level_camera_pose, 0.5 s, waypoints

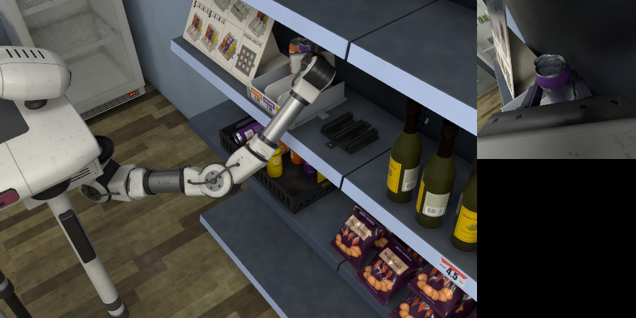R 115 771 1244, -1 34 94, 100 0 2, 52. Base. Camera 1259, -7 68 73, 99 11 0
R529693561499534594600500502052 B500500500

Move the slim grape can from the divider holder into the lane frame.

R531700563498534594600500502043
